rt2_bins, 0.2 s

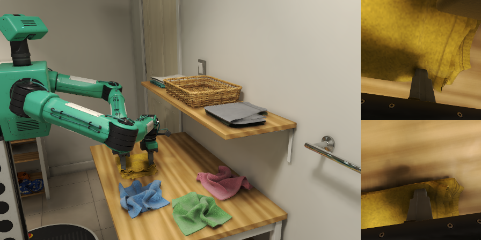R 557 -183 29, 1 0 -100, -1 -100 0, 0. L 424 -175 29, -1 0 -100, 0 -100 0, 0. Base. Camera 193 -1525 679, 35 89 -30, 93 -37 -2

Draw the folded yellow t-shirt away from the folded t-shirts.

0 128 128 126 128 128 128 255 128 128 126 128 128 128 255 128 128 128
